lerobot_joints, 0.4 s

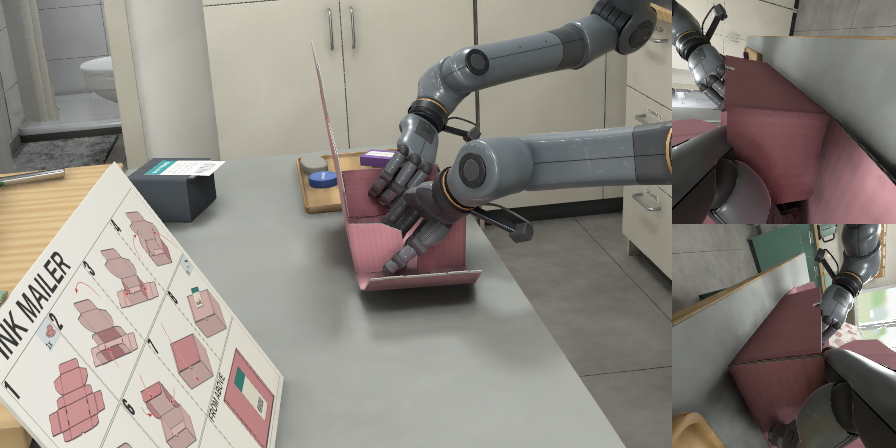R joints -11 32 -26 115 53 -39 -87, 470 -121 810, 64 9 -77, -2 99 10, 4, tips 17 37 122, 24 56 124, 6 58 124, -14 60 121. L joints 2 45 -50 110 22 -23 -47, 482 101 799, 68 1 -74, -1 100 1, 1, tips 11 -22 124, 23 -35 117, 6 -44 119, -13 -46 119. Torso joints 727. Base. Camera 555 1355 1321, 0 -94 -35, -100 3 -7
{"right_j1.pos": -10.8, "right_j2.pos": 31.9, "right_j3.pos": -26.4, "right_j4.pos": 115.0, "right_j5.pos": 53.0, "right_j6.pos": -39.4, "right_j7.pos": -86.5, "right_grip.pos": 4, "right_thumb_x.pos": 17.2, "right_thumb_y.pos": 36.9, "right_thumb_z.pos": 122.2, "right_index_x.pos": 24.3, "right_index_y.pos": 56.0, "right_index_z.pos": 123.5, "right_middle_x.pos": 5.6, "right_middle_y.pos": 58.0, "right_middle_z.pos": 124.0, "right_ring_x.pos": -13.7, "right_ring_y.pos": 60.0, "right_ring_z.pos": 120.8, "left_j1.pos": 2.5, "left_j2.pos": 45.1, "left_j3.pos": -50.0, "left_j4.pos": 110.3, "left_j5.pos": 21.6, "left_j6.pos": -22.9, "left_j7.pos": -46.7, "left_grip.pos": 1, "left_thumb_x.pos": 11.0, "left_thumb_y.pos": -22.4, "left_thumb_z.pos": 124.1, "left_index_x.pos": 22.6, "left_index_y.pos": -35.4, "left_index_z.pos": 117.3, "left_middle_x.pos": 5.6, "left_middle_y.pos": -44.5, "left_middle_z.pos": 119.4, "left_ring_x.pos": -12.5, "left_ring_y.pos": -46.1, "left_ring_z.pos": 118.7, "t1.pos": 726.8, "forward.pos": 0.0, "left.pos": 0.0, "turn_left.pos": 0.0}

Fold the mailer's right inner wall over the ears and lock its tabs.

{"right_j1.pos": -11.3, "right_j2.pos": 32.5, "right_j3.pos": -26.9, "right_j4.pos": 113.5, "right_j5.pos": 55.9, "right_j6.pos": -35.7, "right_j7.pos": -91.8, "right_grip.pos": 0, "right_thumb_x.pos": 18.1, "right_thumb_y.pos": 44.6, "right_thumb_z.pos": 120.5, "right_index_x.pos": 24.4, "right_index_y.pos": 53.5, "right_index_z.pos": 122.9, "right_middle_x.pos": 5.6, "right_middle_y.pos": 56.3, "right_middle_z.pos": 123.3, "right_ring_x.pos": -13.7, "right_ring_y.pos": 58.0, "right_ring_z.pos": 119.9, "left_j1.pos": 1.6, "left_j2.pos": 44.2, "left_j3.pos": -49.9, "left_j4.pos": 108.6, "left_j5.pos": 20.2, "left_j6.pos": -20.9, "left_j7.pos": -47.6, "left_grip.pos": 0, "left_thumb_x.pos": 13.1, "left_thumb_y.pos": -29.6, "left_thumb_z.pos": 123.6, "left_index_x.pos": 22.5, "left_index_y.pos": -31.6, "left_index_z.pos": 114.8, "left_middle_x.pos": 5.6, "left_middle_y.pos": -44.3, "left_middle_z.pos": 119.3, "left_ring_x.pos": -12.8, "left_ring_y.pos": -46.3, "left_ring_z.pos": 119.1, "t1.pos": 725.5, "forward.pos": 0.0, "left.pos": 0.0, "turn_left.pos": 0.0}
